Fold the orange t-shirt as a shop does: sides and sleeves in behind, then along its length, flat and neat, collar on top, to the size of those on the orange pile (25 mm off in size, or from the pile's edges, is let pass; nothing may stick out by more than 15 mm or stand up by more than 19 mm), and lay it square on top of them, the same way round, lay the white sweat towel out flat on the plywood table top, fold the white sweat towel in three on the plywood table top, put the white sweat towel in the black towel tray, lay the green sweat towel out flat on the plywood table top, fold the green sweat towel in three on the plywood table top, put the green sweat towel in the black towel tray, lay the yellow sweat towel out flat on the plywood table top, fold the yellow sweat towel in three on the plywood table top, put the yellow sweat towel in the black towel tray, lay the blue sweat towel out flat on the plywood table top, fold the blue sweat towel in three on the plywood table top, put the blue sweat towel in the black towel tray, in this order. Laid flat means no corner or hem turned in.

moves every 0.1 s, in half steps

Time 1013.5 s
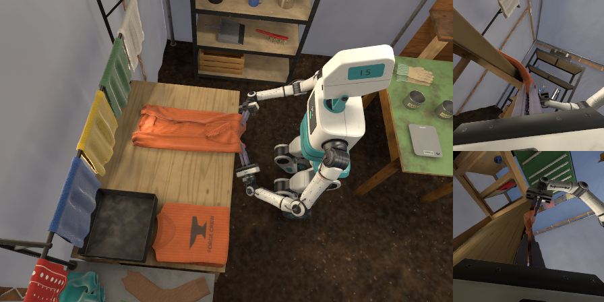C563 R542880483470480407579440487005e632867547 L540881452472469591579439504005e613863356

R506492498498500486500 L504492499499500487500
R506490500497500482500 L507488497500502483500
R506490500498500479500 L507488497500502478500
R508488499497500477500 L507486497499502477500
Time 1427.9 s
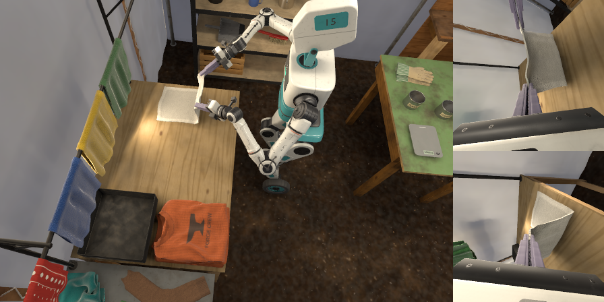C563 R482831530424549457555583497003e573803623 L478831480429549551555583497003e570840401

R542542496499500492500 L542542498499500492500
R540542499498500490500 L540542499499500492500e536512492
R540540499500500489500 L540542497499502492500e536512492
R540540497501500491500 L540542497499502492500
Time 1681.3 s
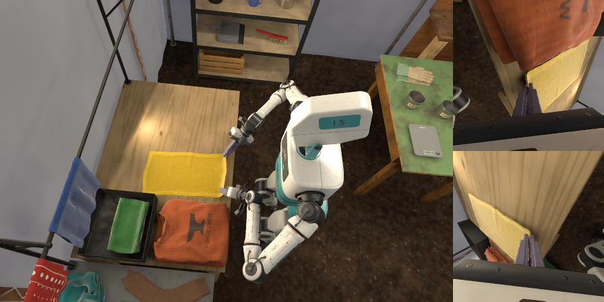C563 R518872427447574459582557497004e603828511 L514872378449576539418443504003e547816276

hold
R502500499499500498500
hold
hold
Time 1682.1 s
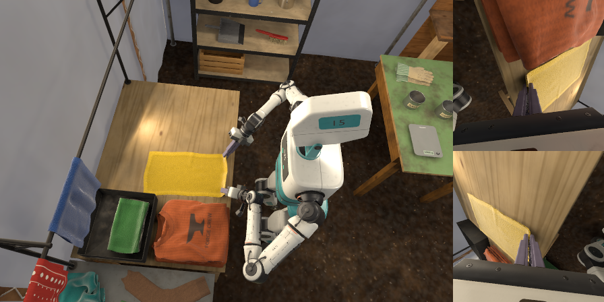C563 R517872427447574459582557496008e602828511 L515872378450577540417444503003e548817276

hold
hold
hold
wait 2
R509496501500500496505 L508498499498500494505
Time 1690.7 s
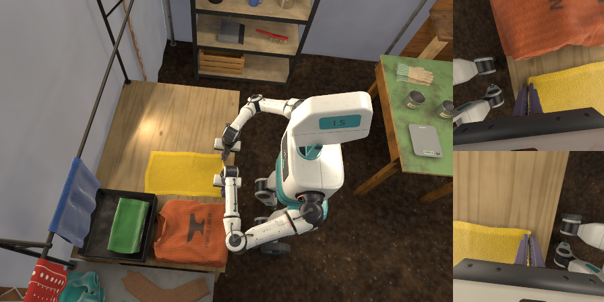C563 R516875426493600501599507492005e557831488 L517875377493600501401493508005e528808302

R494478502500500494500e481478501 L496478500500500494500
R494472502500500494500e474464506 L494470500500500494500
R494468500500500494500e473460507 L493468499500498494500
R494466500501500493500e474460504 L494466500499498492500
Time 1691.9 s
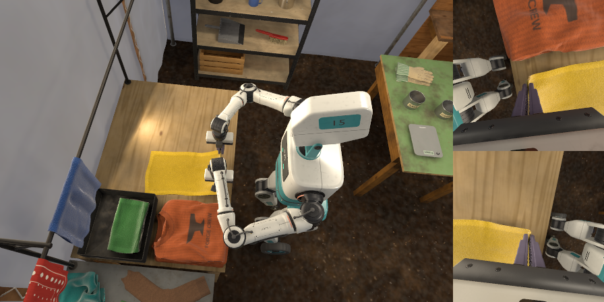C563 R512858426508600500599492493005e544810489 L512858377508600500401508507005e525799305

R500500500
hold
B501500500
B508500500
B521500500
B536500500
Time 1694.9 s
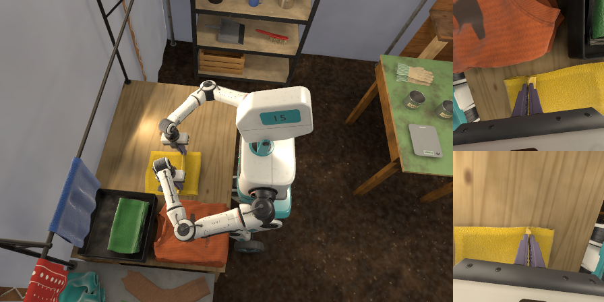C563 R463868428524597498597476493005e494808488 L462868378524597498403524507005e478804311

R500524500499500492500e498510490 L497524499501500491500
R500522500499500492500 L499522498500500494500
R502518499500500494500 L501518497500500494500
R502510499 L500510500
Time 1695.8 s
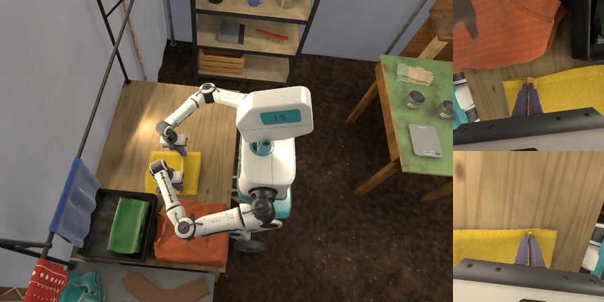C563 R463872428529596498595471493005e493810485 L462872378529596498405529507005e478806314

hold
L500500500
hold
hold
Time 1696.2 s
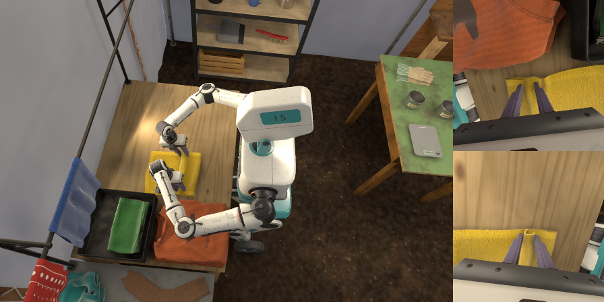C563 R463872428530596498595470493032e493810485 L462872378530596498405530507032e478806314

hold
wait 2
R491498499 L492502501
R483496500498502501500 L483500500501498502500
R477494501499502503500 L477496501
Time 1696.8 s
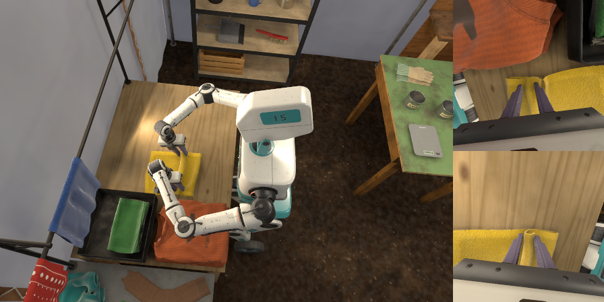C563 R460872428529596497595471492032e493810484 L460872378529596498405529507032e478806314

R475494502 L475494502500500504500
R472492500501500504500 L473492502500500504500
R472488500500500504503 L470490501501500504503
R472484500500500506500 L470486501502500506503
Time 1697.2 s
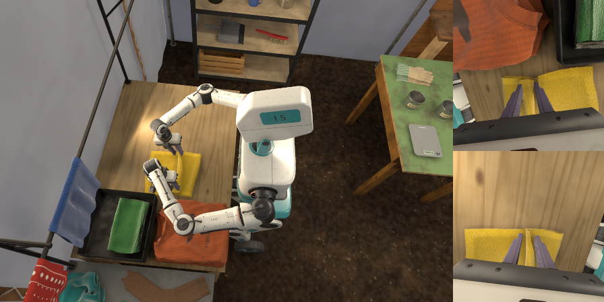C563 R454869428527596497596473492032e491808482 L453870378526596499404527507032e477804317

R470484501500500506500 L472484500503500507500
R471484499500500506500 L472482500502498506500
R474482500500500506500 L473482498502498506504
R476480499500500506500 L476482499502500506500
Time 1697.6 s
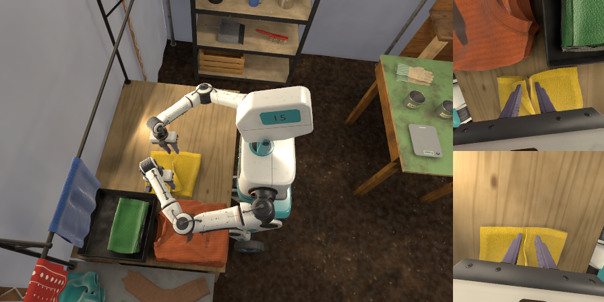C563 R449866428522597498597478492035e489805480 L448866378522598500403522507036e477802317

R478480500 L478482498502500506500
R480484499500500504500 L480482499501500504500
R485486500 L485484500501500504500
R491492499501500502500
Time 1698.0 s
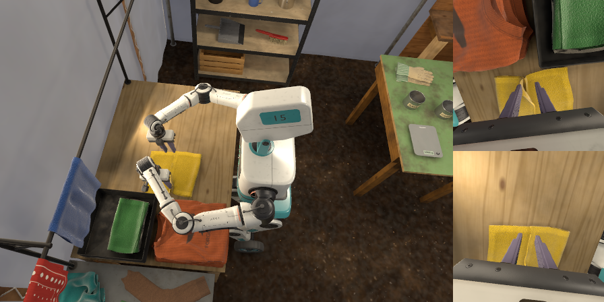C563 R445862428520598498598480492035e488803479 L444862378519598502402519507036e476800317

hold
R500500500
L500500500
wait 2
R502500499
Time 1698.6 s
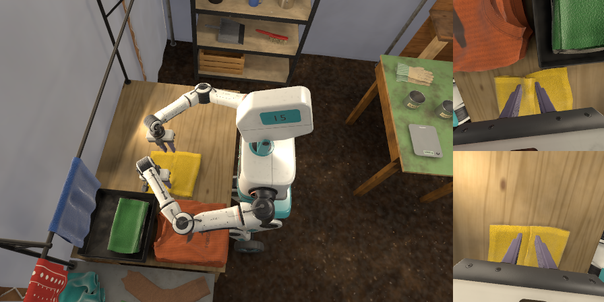C563 R445862428520598498598480492035e488802479 L444862378519598502402519507036e476799317

L502500499
hold
hold
hold
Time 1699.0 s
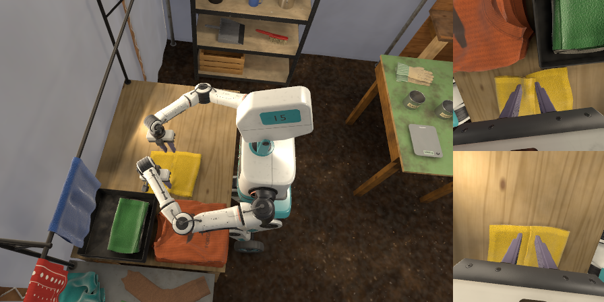C563 R445862428520598498598480492035e488802479 L444862378519598502402519507036e476800317

L508500499501500502500
L517500500501500504497
L521500498500500504500
L523502499500500504500
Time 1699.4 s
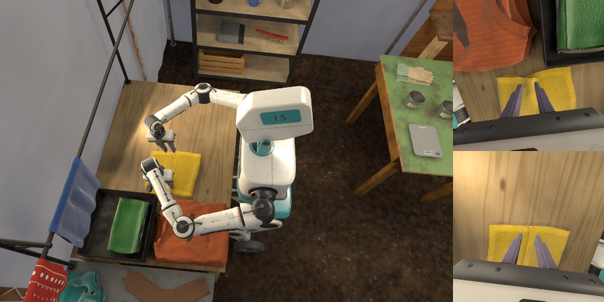C563 R445862428520598498598480492035e488802479 L448862378516599502402516507033e477800314

L525504498500500504500
L529504497500500506500e504496477
L532504498499500507500e504498479
L532504498499500507496
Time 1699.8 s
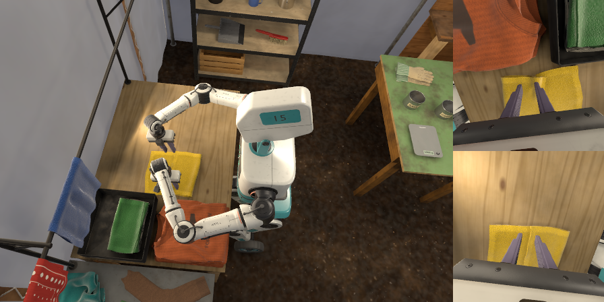C563 R445862428520598498598480492035e488803479 L454863377511599501401511507029e478800309

L532506500500500506500
L532508498500500506500
L536510498498502505500
L536514498498500505500
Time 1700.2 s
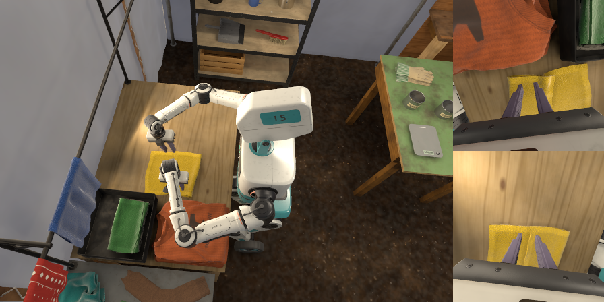C563 R445862428520598498598480492035e488803479 L461865377506600501400506507029e479802305

L532516500500500504500
L528518500500500504497
L523520499500502504497
L517522500500504504497
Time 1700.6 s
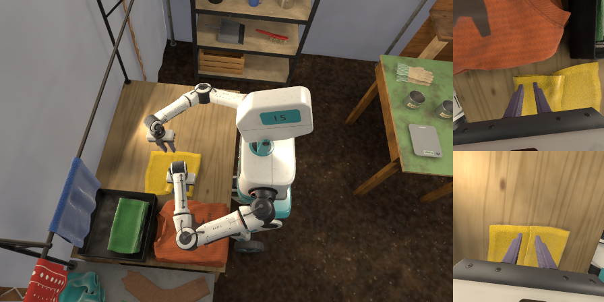C563 R445862428520598498598480492035e488803479 L467869377502600501400502508026e481805303

L513522499499506503500
L508524499499506503500
L504524500501506502500
L502520499
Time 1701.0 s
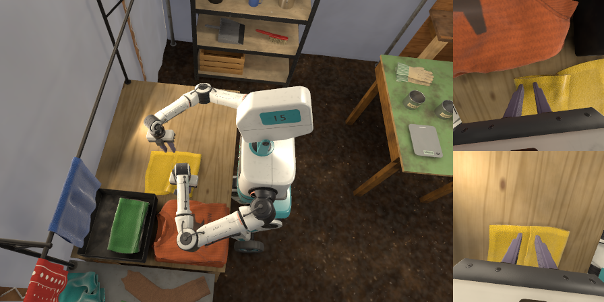C563 R445862428520598498598480492035e488803479 L468874377500600500401500512026e481807303

hold
hold
L504508500
L509508501499498498500
L513510501499496498500
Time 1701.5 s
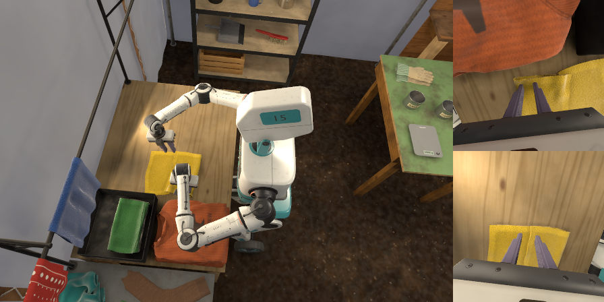C563 R445862428520598498598480492035e488803479 L469875377500600500401500512026e482808303

L513508501498496501500
R500500500 L516508502497496499500
L518508501499494498500
L520508503501494497500
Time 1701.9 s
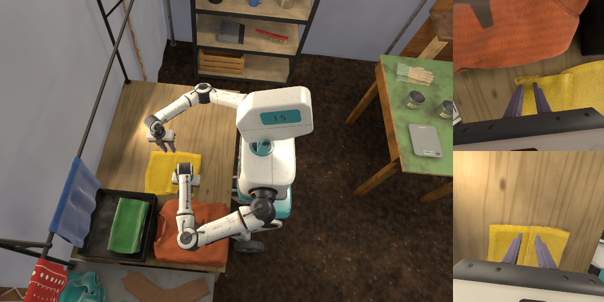C563 R445862428520598498598480492035e488803479 L471875378500600500400500508026e482808303

L520508503499494498500
L519508503499494498500
L519508503
L518508501499496498500
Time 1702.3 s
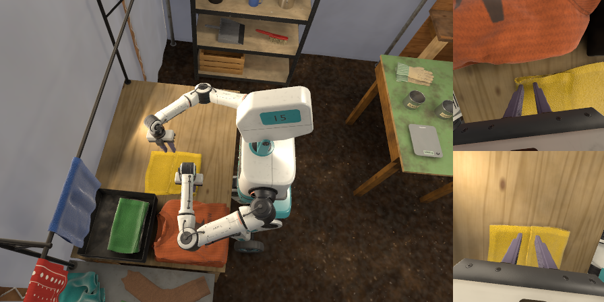C563 R445862428520598498598480492035e488803479 L474875378499600500400499504026e482809304

L515508500
hold
L506508500
hold
hold
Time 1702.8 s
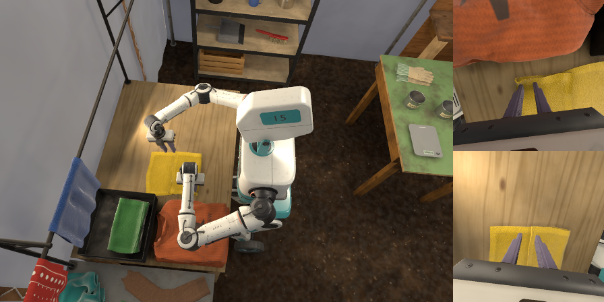C563 R445862428520598498598480492035e488803479 L476875379499600500400499503026e482809304

R506502500501500504509 L504500499500502496506
R513504499500500506519 L502492499500504496513
R516506498500500506500 L497486499501504497500
R518506497500500506526 L491484499500504500521
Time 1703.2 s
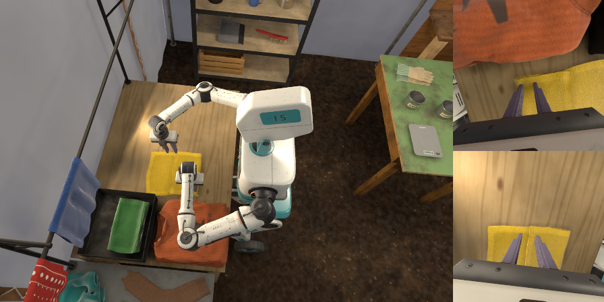C563 R448863427515599499599485492045e489803482 L476873379501600500400501505026e482809304

R519508499500498506500 L487484499500504500500
R519508499500498504513 L486488502499502498531
R517506500501500504500 L480490499e494484502
R516506498501500504509 L474490500502500499524
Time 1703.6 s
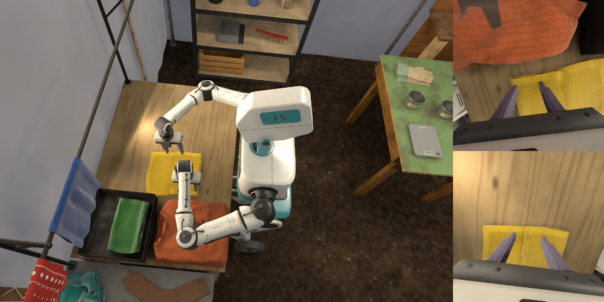C563 R451864427511599499599489493078e491805485 L472870378502600500400502507066e481806304

R516506498500500504500 L470492501
R515508500500500504508 L468494500499500498511
R515508500500500504500 L466496501
R516508498500500504507 L466496501500500500507
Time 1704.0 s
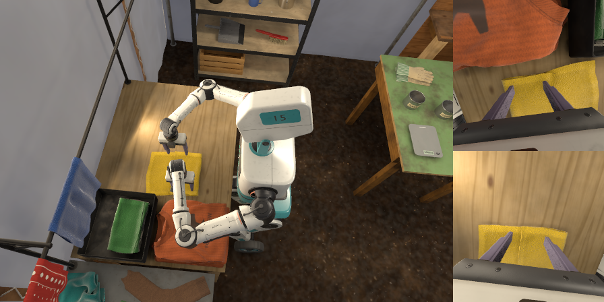C563 R455866427507600499599493493093e493806488 L465869379503600500400503507085e480804305

R516510498 L467500503500502500500
R516512498501500502506 L467504503499500498505
R519514499501500504500 L466508501
R519514499500500504505 L470512499500500500505
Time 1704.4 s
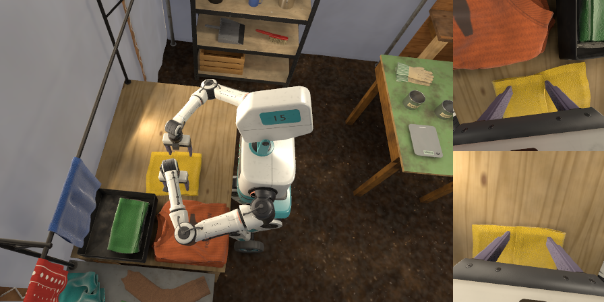C563 R459869427505600500600495493104e495808490 L457870379504600500400504507095e479804308

R513516499 L478514500
R506518500501500502500 L486516502500500500500
R504520499 L492520501
R502520499 L498522501
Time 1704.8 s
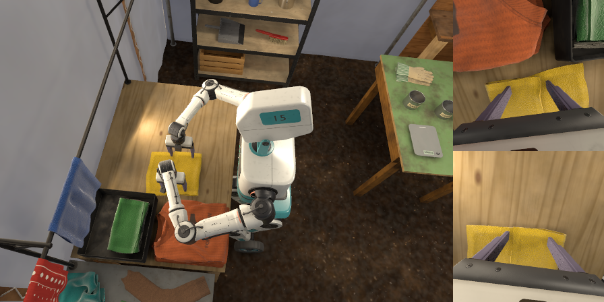C563 R460873427503600500600497493104e497809491 L455874379505600500400505507094e479805309

R500520500 L502520499
R500516500 L502516499
R500510500
L502510499
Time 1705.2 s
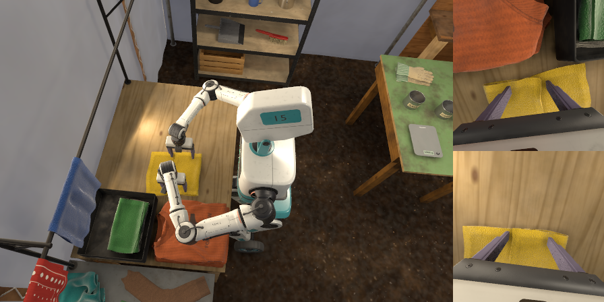C563 R460875427503600500600497493104e497811491 L455875379503600500400503507094e479806309

hold
hold
R498502501 L498500501500500500500
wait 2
L500504500500500500497
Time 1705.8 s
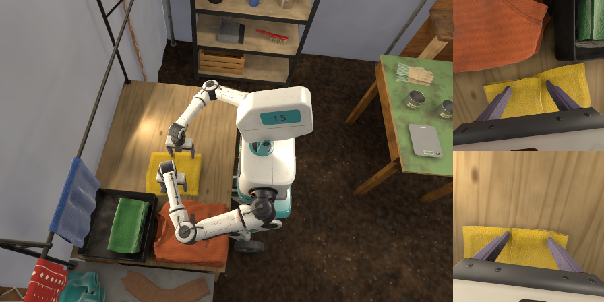C563 R460875427503600500600497493104e497811491 L455875379503600500400503507094e479806309

R500502500 L500502500500500500496
R500500500 L500500500500500500490
L500500500500500500509
hold
hold
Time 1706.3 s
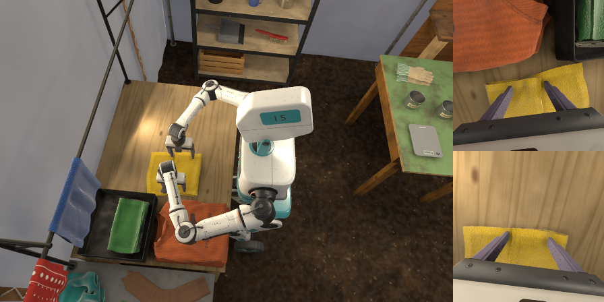C563 R460875427503600500600497493104e497811491 L455875379503600500400503507085e479806309

R498502501500500500503 L498502501500500500514
hold
L500502500
hold
